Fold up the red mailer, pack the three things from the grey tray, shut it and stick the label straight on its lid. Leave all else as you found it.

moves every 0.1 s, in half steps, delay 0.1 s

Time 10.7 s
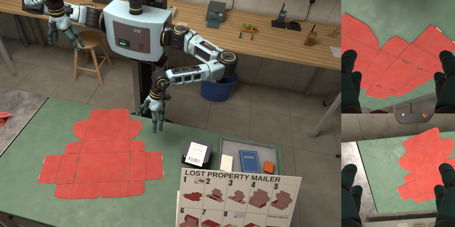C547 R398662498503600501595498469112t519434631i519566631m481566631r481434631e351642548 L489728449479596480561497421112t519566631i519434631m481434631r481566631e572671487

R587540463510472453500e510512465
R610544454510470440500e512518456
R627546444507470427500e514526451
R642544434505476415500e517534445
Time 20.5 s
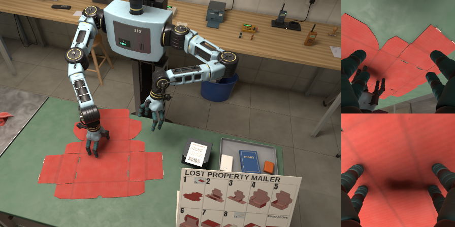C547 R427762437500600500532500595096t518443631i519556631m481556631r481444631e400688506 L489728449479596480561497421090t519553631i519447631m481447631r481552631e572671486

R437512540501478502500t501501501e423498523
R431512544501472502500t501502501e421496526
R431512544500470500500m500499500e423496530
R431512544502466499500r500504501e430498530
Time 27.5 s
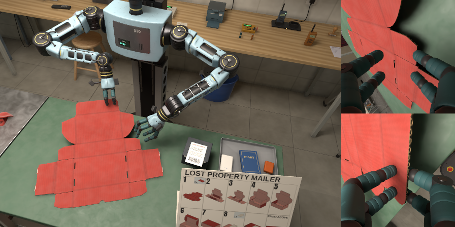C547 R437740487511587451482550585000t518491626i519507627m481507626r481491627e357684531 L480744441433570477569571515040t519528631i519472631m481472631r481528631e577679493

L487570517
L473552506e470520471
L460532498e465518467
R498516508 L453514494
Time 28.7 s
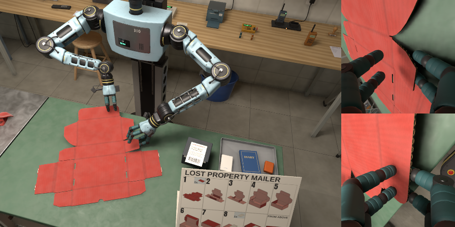C547 R436756491512585448482553583004t518490626i519511628m481510628r481490627e357693535 L470757442432570477569571515040t519528631i519472631m481472631r481529631e568685486

R495442512543500510500t500498500i500500499m500500499r500499500 L499498503
R506426467550500511500t500482504i500517502m500518502r500483503
R518436421539500508500t500476504i500522502m500523502r500477504
R522458389521506500500t500480503i500524501m500523502r500475503
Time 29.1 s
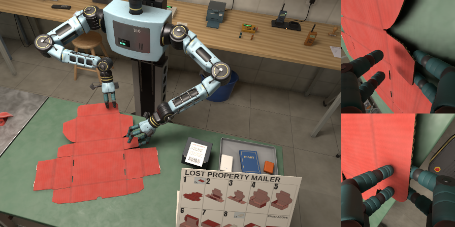C547 R435750494508593463480538590017t518483628i519517629m481516629r481484628e357688532 L470757442432570477569571515040t519528631i519472631m481472631r481528631e568685485

R517472371508516493500t500493501i500518500m500510501r500490501
R501482371501534486500t500500501i500512500m500501501r500499501
R482488379499554478500i500500501
R467494392499570473500i500493501
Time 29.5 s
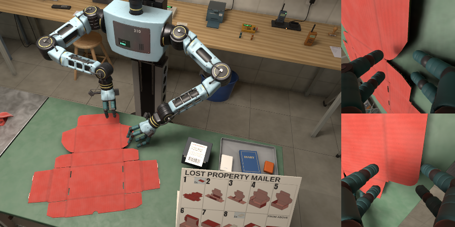C547 R438745474507596472488529595059t518466631i519541630m481535631r481465631e365684522 L470757441432570477569571515040t519528631i519472631m481472631r481528631e568685486

R458496402497578470500t500501500i500492501r500501500
R455498408497580470500i500494500
R454498411497582470500
R454500414498582469500
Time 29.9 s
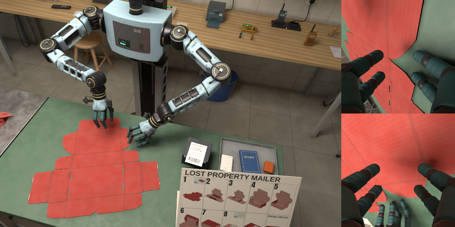C547 R433744457510595469530527591052t518467631i519535631m481533631r481467631e367687521 L470757441432570477569571515040t519528631i519472631m481472631r481528631e568685486

R454500414498582469500
R454500414497582470500
R454500414497582470500
R455506415498582471500
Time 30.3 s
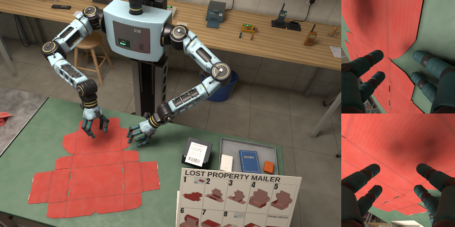C547 R426745442511593465571517568050t518467631i519533631m481533631r481467631e370690520 L470757441432570477569571515040t519528631i519472631m481472631r481528631e569685486

R455518415498580471500e541510475
R463538431498568476500
R474560455497546483500
R486568480
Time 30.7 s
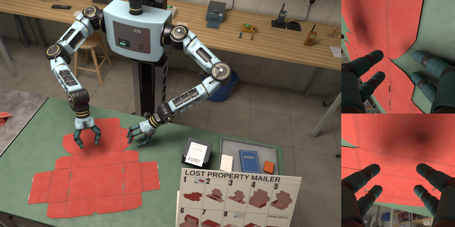C547 R419747428509592461595503530050t518467631i519533631m481533631r481467631e376692516 L470757441432570477569571515040t519528631i519472631m481472631r481528631e569685486

R494564494
R496552500
R499542503
R499530503
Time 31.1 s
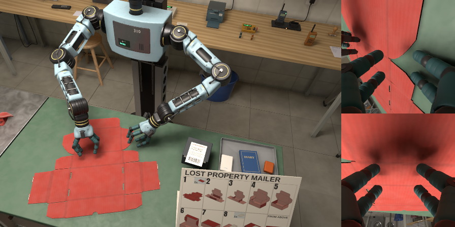C547 R418758425509591460598500521050t518467631i519533631m481533631r481467631e380696516 L470757441432570477569571515040t519528631i519472631m481472631r481528631e569685486

hold
hold
hold
Ri500501501
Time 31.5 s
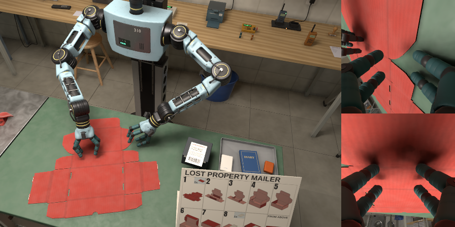C547 R418759425508591459598500520050t518466631i519532630m481533631r481467631e381697516 L470757442432570477569571514040t519528631i519472631m481472631r481528631e568685485

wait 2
Ri500501502
Rt501501501 L497500499
L496500497
Rt501502501
hold
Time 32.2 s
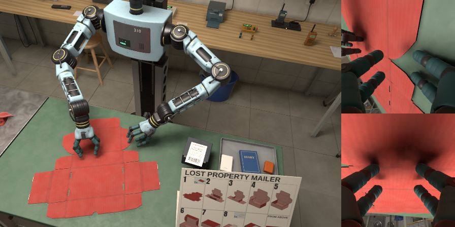C547 R418759425509591459598500521050t518466631i519532631m481533631r481467631e381697516 L470757442432570477569571515040t519528631i519472631m481472631r481528631e568685485

hold
Rt501502500i500502501 L500474484503508489500
L504452466506516478500
L506454441509526463500
L510478428513534454500
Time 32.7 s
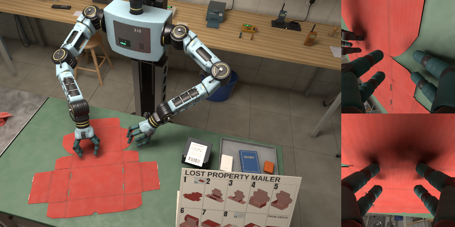C547 R418759425509591459598500521050t519467631i519533631m481533631r481467631e381697516 L470754439435573480572568513040t519528631i519472631m481472631r481528631e567684484

L509496426514536451500
Rt501502500 L507502434512534456500
R497520504 L503502457508524470500
L502500478505512484500
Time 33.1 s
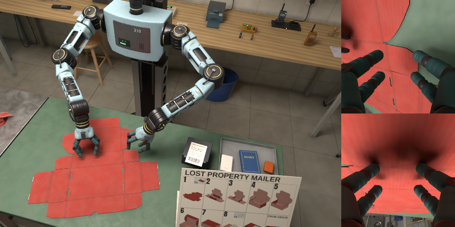C547 R418759425509591459598500521050t519467631i519533631m481533631r481467631e381697516 L473752428453588497588547502040t519528631i519472631m481472631r481528631e556682475

hold
L499500498
hold
hold
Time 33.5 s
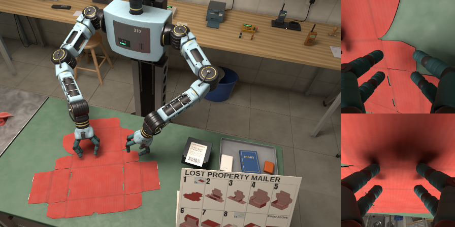C547 R418759425509591459598500521050t519467631i519533631m481533631r481467631e381697516 L473752426459591501591541498040t519528631i519472631m481472631r481528631e552682473

Lt500502501i500498501m500498501r500502501
Lt500511503i500489503m500489503r500511503
Lt500521503i500476503m500476503r500525503
Lt500529500i500468500m500468500r500532500
Lt500526497i500473497m500473497r500528497
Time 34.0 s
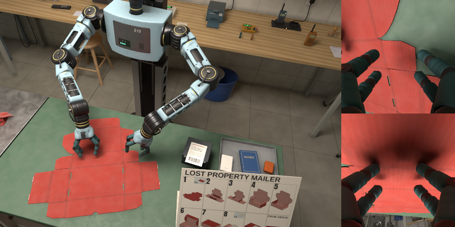C547 R418759425509591459598500521050t519467631i519533631m481533631r481467631e381697516 L473752426459591501591541498062t519539634i519461634m481461634r481538633e552682473

Lt500517497i500483497m500483497r500517497
hold
hold
Ri500502501
